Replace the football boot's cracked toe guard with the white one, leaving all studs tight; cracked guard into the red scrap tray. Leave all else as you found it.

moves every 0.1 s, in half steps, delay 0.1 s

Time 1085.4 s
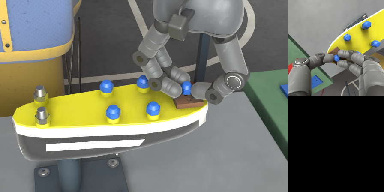C538 R520597381500600500411500545008t500483659i515513660m485513661e416464395

Ri500495500m500494499
R500498503498498499500i500495500
Rt500502499i500500499m500499499
R502498501500496500500t500504498i500499498m500499498
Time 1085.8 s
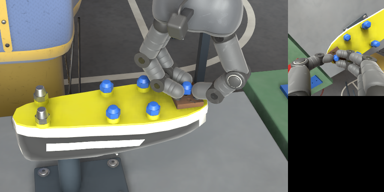C538 R520597381501600500411501545006t500482659i515509660m485510660e416464396

Rm500499498e507498508
R502496501500496500500t500501500i500499500m500499500
R499496502t500497501i500500501m500500501
Rt500495501i500501501m500501501
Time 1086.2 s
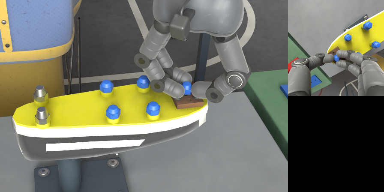C538 R520597381500600500409500542005t500483659i515511660m485511660e416463397

Rt500495500i500503500m500503500
Rt500495500i500504500m500504500
Rt500496500i500511500m500511500
Rt500499500i500508500m500511499
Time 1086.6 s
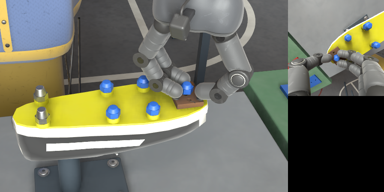C538 R520597381501600500409500542015t500477659i515514660m485514661e416463397

Rt500501500m500506500
Rm500501500
Rm500498500
hold
R500498503499504502500
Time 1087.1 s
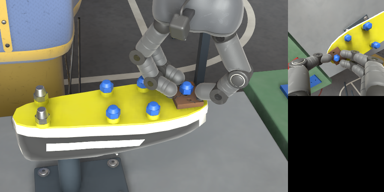C538 R520597381500600500409500542021t500477659i515521660m485521660e416463397

R502498501499508502500t500505500i500495500m500496500
R502498501500506500500m500495500
R500498503t500505500i500495500m500495500
Rt500504500i500494500m500495500
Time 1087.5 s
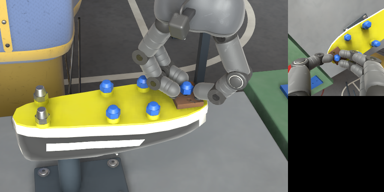C538 R521597381500600500411500546012t500482659i515516660m485516660e417463397

Rt500503500i500495500m500495500
Rt500503500i500494500m500495500
Rt500499500i500494500m500495500
Rt500500499i500499499m500499499
R499498502500498500500t500502498i500499498m500499499
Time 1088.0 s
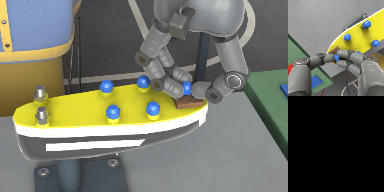C538 R521597381500600500411500546005t500484659i515511661m485511661e417463397

R502498501500496500500t500505497i500498497m500498498
R502498501500496500500t500505497i500496498m500497498
R500498503500496500500t500503499i500498499m500498499
Rt500499500i500499500m500499500
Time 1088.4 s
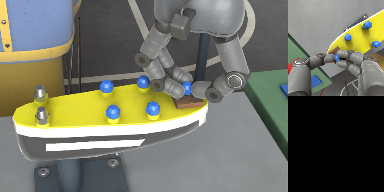C538 R521597381500600500410500544004t500485658i515511660m485511660e417463397

Rt500498500i500501500m500501500
Rt500497500i500503500m500503500
Rt500496500i500504500m500504500
Rt500495500i500505500m500505500
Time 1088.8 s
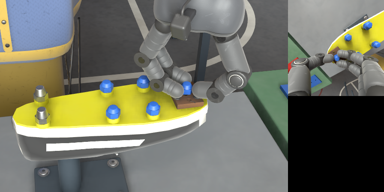C538 R521597381500600500410500543010t500482658i515514660m485514660e417463397

R499498502i500508500m500507500
Ri500506500
hold
Ri500501500
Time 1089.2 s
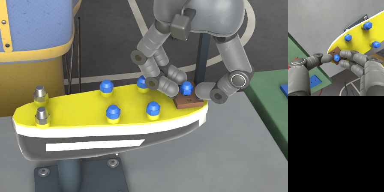C538 R521597381500600500410500543020t500478658i515521660m485521660e417463397

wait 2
R499498502500502500500
R499498502500504500500t500505500i500496500m500496500
Ri500495500m500495500
R500498503500502500500t500505500i500495500m500495500
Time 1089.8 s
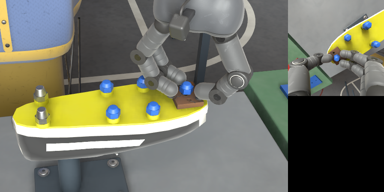C538 R520597381500600500410500544016t500480658i515519660m485519660e416463397

Rt500503500i500495500m500495500
Rt500503500i500495500m500495500
Rt500499500i500495500m500495500
Rt500498500i500495500m500495500
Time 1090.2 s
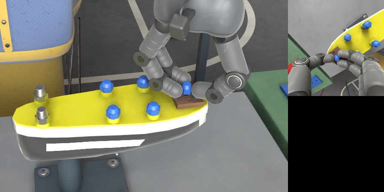C538 R521597381500600500411500545007t500484659i515513660m485513660e417464397

Ri500500499m500495500
Rt500501500i500499499m500499499
R500498500498498499500t500503499i500498499m500499499
R500498500500496500500t500505498i500496499m500498498
R502498501500496500500t500502499i500498499m500498499
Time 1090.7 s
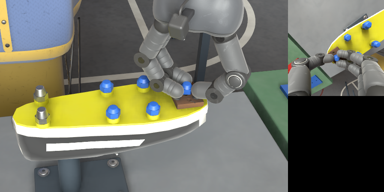C538 R520597381501600500410501544005t500484658i515511660m485511660e416463397

R502498501t500499500i500500499m500499500
Rt500498500i500502500m500501500
Rt500496500i500503500m500502500
Rt500496500i500504500m500504500
R499498502t500495500i500505500m500505500
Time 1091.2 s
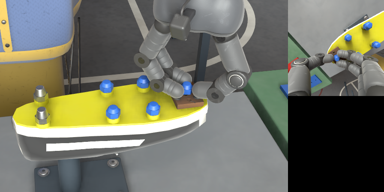C538 R521597381500600500410500543009t500481658i515513660m485513661e416463397

Ri500508500m500509499
Rt500499500i500506500m500509499
Rm500505500
Ri500501500m500501500
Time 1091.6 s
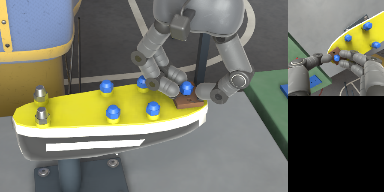C538 R521597380500600500410500543020t500478658i515520660m485520660e416463397

Rm500499500
hold
R500498503499502502500m500499500
R500498503499504502500t500504500i500496500m500496500
R500498503500504500500t500505500i500495500m500495500
Ri500495500m500495500
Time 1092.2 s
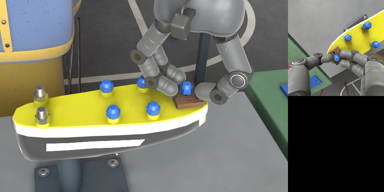C538 R521597381500600500410500544019t500479658i515520660m485520660e417463397

Rt500503500i500495500m500495500
Rt500503500i500495500m500495500
Rt500503500i500495500m500495500
Rt500499500i500495500m500495500
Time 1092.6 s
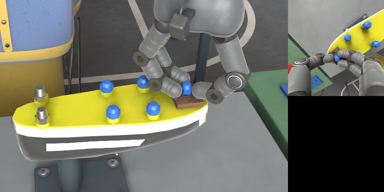C538 R521597381500600500411500545007t500484659i515513660m485514660e417463397

Ri500499500m500495500
Ri500501500m500495500
R500498503500498500500t500502499i500499499m500499499
R502498501500496500500t500504499i500497499m500498498
R502498501500496500500t500505498i500496498
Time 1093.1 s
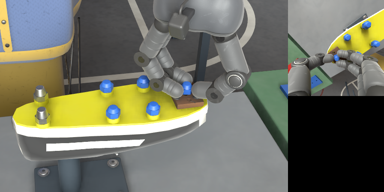C538 R520597381500600500410500544006t500483658i515512660m485511661e417463397

Rt500501499i500499499m500500499
Rt500496500i500505500m500505500
Rt500494501i500509500m500509500
Rt500494501i500509500m500509500
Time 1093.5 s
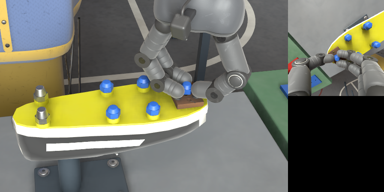C538 R521597381500600500410500543006t500484658i515512660m485512660e417463397

hold
Rm500502500
hold
hold
hold
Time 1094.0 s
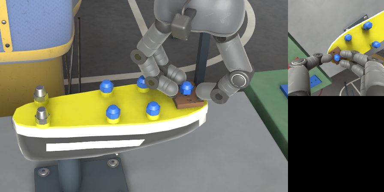C538 R521597381500600500410500543021t500478659i515521660m485521660e417463397

R499498502500502500500
R499498502500504500500t500506500i500496500m500495500
Ri500495500
Rt500506500i500495500m500495500
Rt500504500i500495500m500495500
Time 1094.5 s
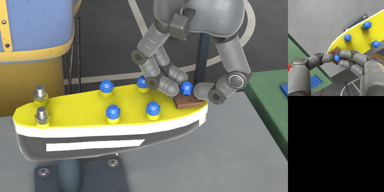C538 R521597381500600500410500545012t500483659i515517660m485517660e417464397

Ri500495500m500495500
Rt500498500i500495500m500495500
Ri500495500m500494499
Rt500498499i500499500m500494499
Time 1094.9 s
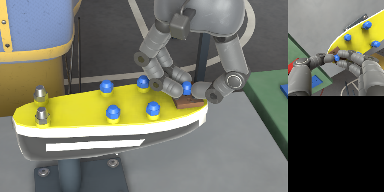C538 R521597381500600500410500544006t500484659i515513660m485513661e417463397

Rt500502499i500499499m500499499
R500498500500498500500t500505498i500498498m500498498
Rt500506497i500497498m500497497
R500498503500498500500t500503498i500498499m500498498
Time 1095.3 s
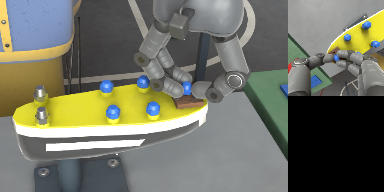C538 R520597381500600500410500544005t500484659i515511660m485511661e416463397

Rt500499500i500499500m500499500
R499498502498498499500t500498501i500501501m500501501
Rt500496501i500503501m500502501
Rt500496500i500504500m500504500
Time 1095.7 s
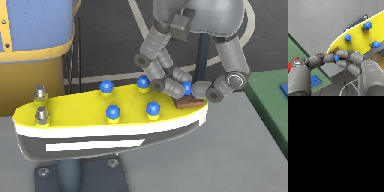C538 R520597381500600500410500543005t500483658i515511660m485511660e416463397

Rt500495500i500506500m500505500
Ri500508500m500510500
Ri500506500m500510500
hold
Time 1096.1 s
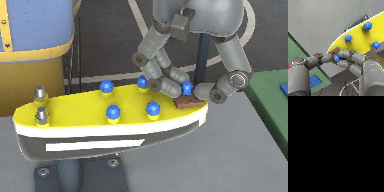C538 R520597380501600500410501543016t500478659i515517660m485517660e416463397

Rm500505499
Rm500499500
Rm500497500
R500498503500504500500
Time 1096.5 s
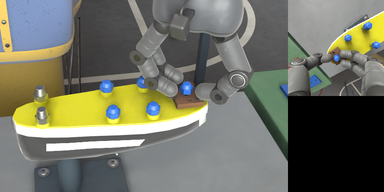C538 R520597381501600500410501543022t500477659i515520660m485523660e416463397

R500496503500506500500t500505500i500496500m500497500
Ri500495500m500495500
R500498503500502500500i500495500m500495500
Rt500503500i500495500m500495500
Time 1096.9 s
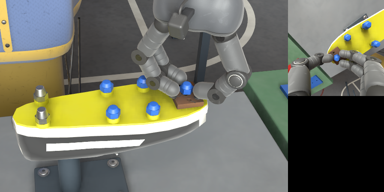C538 R521597381501600500411501545013t500482659i515516660m485518660e416463396

Rt500503500i500495500m500495500
Rt500503500i500495500m500495500
Rt500504500i500495500m500495500
Rt500499500i500500499m500495500
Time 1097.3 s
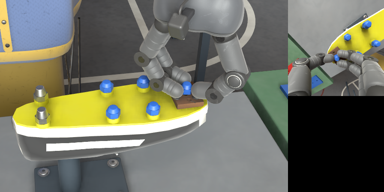C538 R521597381501600500411501545005t500484659i515512661m485512660e416464396

R499498502500498500500i500501499m500495499
R499498502500496500500t500502499i500498499m500499499
R500498503499496502500t500505498i500496499m500499499
R500498503499496502500m500498498
Rt500502498i500500499m500501499
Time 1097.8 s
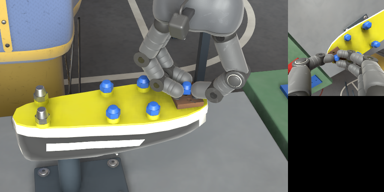C538 R521597381500600500410500544005t500484659i515511660m485511660e417463397

Rt500497499i500505499m500506499
Rt500494500i500509500m500509500
Rt500494500i500509500m500509500
Rm500505500
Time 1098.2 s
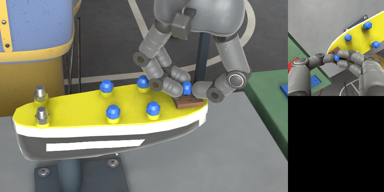C538 R521597381500600500410500543014t500481659i515517660m485517660e417463397

Ri500502500m500502500
hold
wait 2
R500498500500502500500
R500498500500504500500t500505500i500496500m500496500
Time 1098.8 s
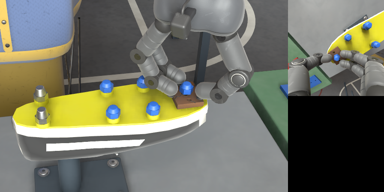C538 R521597381500600499410500543020t500478658i515521660m485521660e417463397

R500498500t500506500
Ri500495500m500495500
Rt500504500i500495500m500495500
Rt500503500i500495500m500495500
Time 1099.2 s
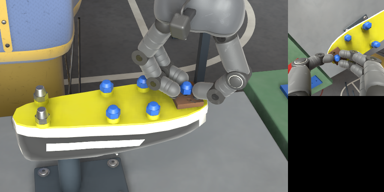C538 R521597380500600500410500544011t500483658i515517660m485517660e417463397

Rt500503500i500495500m500495500
Rt500498500i500495500m500495500
Ri500495500m500495500
Ri500501500m500494500
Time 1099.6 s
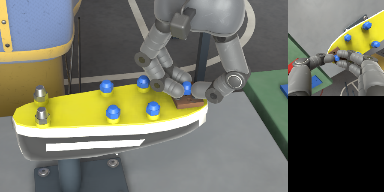C538 R521597380500600500410500544006t500484659i515511660m485512661e417463397

R502498501500498500500t500502499i500500499m500499499
Rt500504499i500498499m500498498
R502498501500498500500t500504498i500497499m500498497
Rt500501499i500500499m500500498
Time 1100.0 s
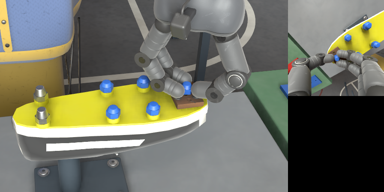C538 R521597381500600500410500543004t500485658i515511660m485512661e417463397

Rt500496500i500506500m500505499
Rt500494500i500509500m500508500
R499498502t500494500i500509500m500508500
hold
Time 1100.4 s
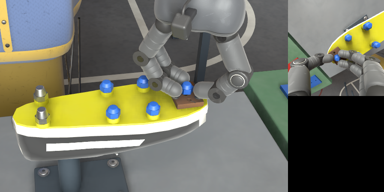C538 R521597380500600500410500543017t500480658i515518660m485519660e417463397

Rm500502500
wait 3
R500498503
R500498503500502500500t500505500i500496500m500496500
R500498503500504500500t500506500m500495500
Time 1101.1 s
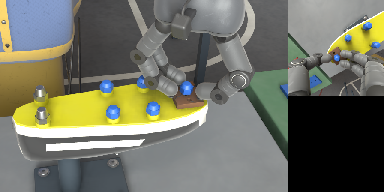C538 R521597380500600500410500543021t500478658i515521660m485521660e417463397

Ri500495500m500495500
Rt500503500i500495500m500495500
Rt500503500i500495500m500495500
Ri500495500m500495500
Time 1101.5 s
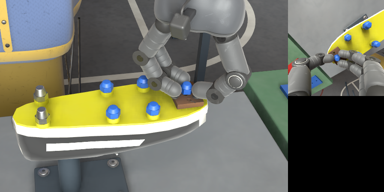C538 R521597381500600500410500544008t500484658i515514660m485514660e417464397

Rt500498500i500495500m500495500
Ri500499500m500495500
Rt500499500m500497499
R500498503500498500500t500503499i500499499
R502498501500496500500t500505498i500497498m500497497
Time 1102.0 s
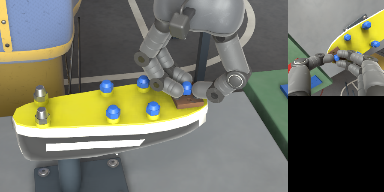C538 R520597381500600500410500544006t500483658i515512660m485511661e417464397

Rt500505498
Rt500501499i500500499m500500498
R499498502t500496500i500505500m500505500
Rt500493500i500508500m500509500
Rt500493501i500508501m500509501
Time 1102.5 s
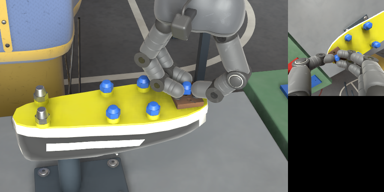C538 R521597381500600500410500543006t500484658i515513659m485513660e417463397

Rt500496501m500506500
Rm500502500
hold
hold
hold
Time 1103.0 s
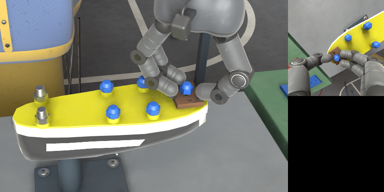C538 R521597381500600500410500543021t500478659i515520660m485521660e417463397

hold
R500498503500502500500t500505500i500496500m500496500
R500498503500504500500t500506500i500495500m500495500
Rt500506500i500495500m500495500
Rt500504500i500495500m500495500
Rt500503500i500495500m500495500
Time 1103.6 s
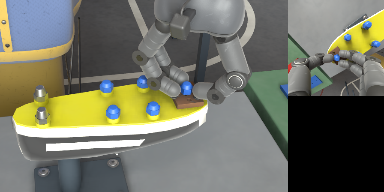C538 R521597381500600500410500545011t500483659i515516660m485517660e417464397

Rt500498500i500495500m500495500
Ri500495500m500495500
Ri500500499m500495500
Rt500501499i500499499m500499499
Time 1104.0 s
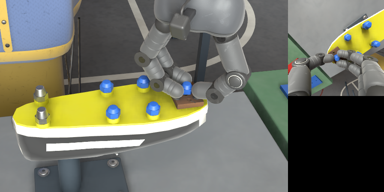C538 R521597381500600500410500544007t500483659i515512661m485512661e417464397

R502498501500498500500t500504498i500498498m500499498
R502498501500496500500t500505497i500496498m500497497
Rt500504498m500497498
Rt500501499i500499499m500500499
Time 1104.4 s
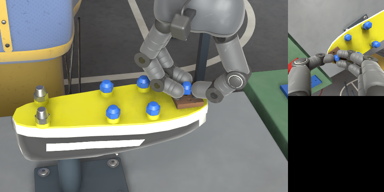C538 R521597381500600500410500543005t500484658i515511660m485511660e417464397

Rt500496501i500505500m500505500
Rt500494501i500509500m500509500
Rt500494501i500509500m500509500
hold
